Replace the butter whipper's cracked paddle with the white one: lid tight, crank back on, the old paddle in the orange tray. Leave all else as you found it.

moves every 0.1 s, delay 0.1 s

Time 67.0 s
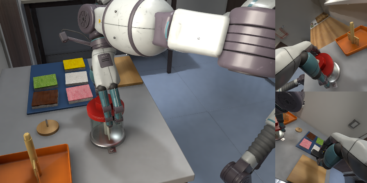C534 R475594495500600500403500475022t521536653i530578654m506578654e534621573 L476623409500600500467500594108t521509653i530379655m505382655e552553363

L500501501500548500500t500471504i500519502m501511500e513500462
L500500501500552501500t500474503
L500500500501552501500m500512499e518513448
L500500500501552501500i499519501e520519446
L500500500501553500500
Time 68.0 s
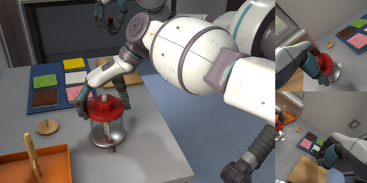C534 R475594495500600500403500475022t521536653i530578654m506578654e534621573 L476624409501600498598500518102t521504654i529381655m505382654e570563321

L500498501502543500500e513522479
L500499500502541500500
L500499500501539500500
L500498500501539500500
L500498501501537500500e492522505
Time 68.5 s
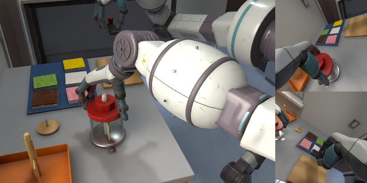C534 R475594495500600500403500475022t521536653i530578654m506578654e534621573 L476624409500600499584500445102t521504654i529381655m505383654e575575311

L500498501501535500500
L500498501500531500500e488515512
L501498501500527500500t496475502i501518502m502510500
L501498501500520500500
L501498501501511499500t491475502
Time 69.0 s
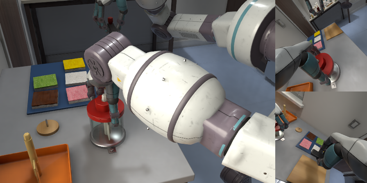C534 R475595495500600500403500475022t521536653i530578654m506578654e534621573 L475624409499600499542500409102t527505655i528381655m504384655e571585315

L502498502500506499500t486475502m504509500
L501499501t484475502
hold
Lt485474502i502517502
Lt485474501
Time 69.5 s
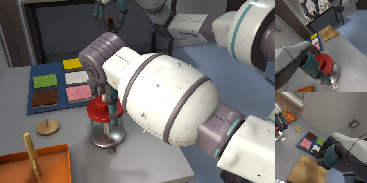C534 R475594495500600500403500475022t521536653i530578654m506578654e534621573 L476624410500600501535501406102t527505654i528382655m505384655e570587316

hold
hold
L500500500499512500500
L500500500499519500500
L500500500499517499500
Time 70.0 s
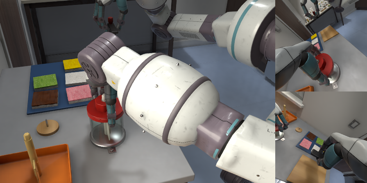C534 R475594495500600500403500475022t521536653i530578654m506578654e534621573 L476624410499600501531501405101t523504654i529383655m505384655e569588317

Lt484475501
hold
Lt480475500i502516501m503509499
hold
hold
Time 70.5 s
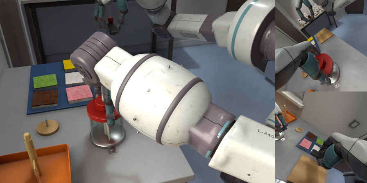C534 R476594495500600500403500475022t521536653i530578654m506578654e534621573 L476624410500600501521501402100t524504654i529383655m505384655e567589319

L500500500t489476501
hold
Lt493482502i501512501m502507500
Rt502511498i500494499m500496499 Lt497494501i500504501m501502500
L501499500t501500500i500499500m500499500
L501499500t499500500e499497502
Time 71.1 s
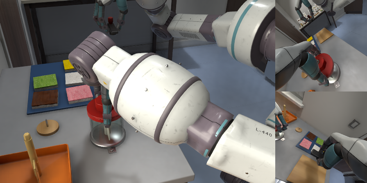C534 R475594495500600500403500475022t522536653i530578654m506579654e534621573 L475624410500600500520500402102t520505654i530382655m506384655e567589320

L501498500t499500500m500499500
L500493500t499500500i500499500m500499500
L500486500500500500500t500502500i500497501m500497500
L500473500500496500500t501506499i500496501m500491500
L501462499500492500500t501506499i500493499m500488500e504475497
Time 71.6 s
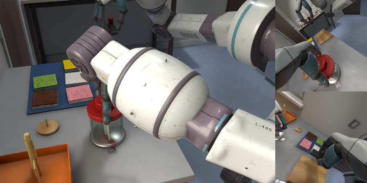C534 R475595495500600500403500475022t522537653i530578655m506578654e534621573 L476620410500600500518500402108t519507653i530378656m505380655e566587321

L502455498500487500500t501505499i500494498e509467493
L504455495500484500500t501502499i500494498e514466489
L511465487500483500500m500499500
Rt500510497 L517476476500483501500t501500500
L524488465501482500500
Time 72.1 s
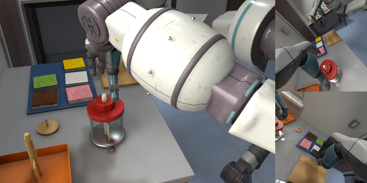C534 R475594495500600500403500475022t522537653i530578655m506578654e534621574 L478600406500600499542499409119t521514652i530370653m505369655e571573316

R500499498e499499500 L528494459501482500500e543490460
R500499493e500492504 L531497456500482500500e548489461
R500499486e499482505 L531497456500482500500e549489464
R501499474e494473503 L531497457500481500500e550492468
R501499461e488466500 L531497456500481500500e550492471
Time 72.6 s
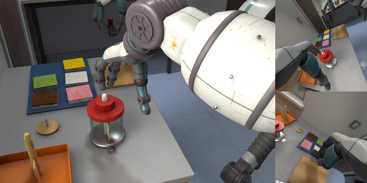C534 R475594491500600500403500475022t522536653i530578655m506578654e534618575 L493597385500600500569500428119t522513652i530370653m505369655e593567297

R500500451 L531498456500482499500e549493474
R500499447500499500500 L531497455500482499500e550492477
R500498445 L531497456500482499500e550495479
R501499445 L531498457500482500500e549497482
R501499444 L528497460500483500500e547496485
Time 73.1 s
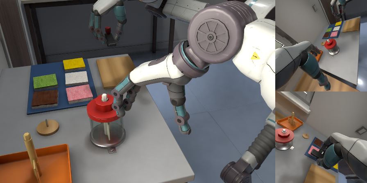C534 R475594466500600501403501474022t522536653i530578655m506578654e526595572 L509596363500600500589500454119t522514652i530370653m505369655e619564284

R501499444 L525498464500485500500e541496489
R500499444 L518498474500489499500
R500499445 L511499484499493499500
R499499445 L505500493499496499500
R499499445
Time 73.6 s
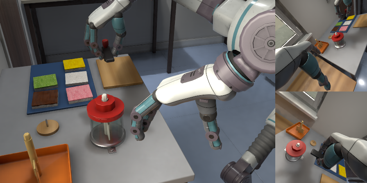C534 R476594437501600501403501474022t522536653i530578655m506578654e515563559 L518595349500600500596500473119t522514652i530370653m505369655e637563279

R500498444499499501500 L500500499500500500500
R501500447
R501505456 L500500500
R500510468
R499514483
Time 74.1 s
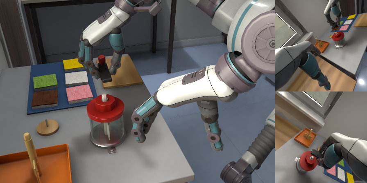C534 R476595412500600502404501474022t522536653i530578655m506578654e508540536 L519595348500600500597500474119t522513652i530370653m505369655e637563279

R499513494
R500508500
R500503500
R500500500499500500500
hold
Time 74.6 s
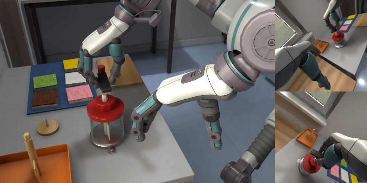C534 R476600409500600500404500474022t522536653i530578655m506578654e506538532 L518595349500600500597500474119t521513652i530370653m505369655e637562279

hold
L500500500
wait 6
Rt499510498i500492498
hold
hold
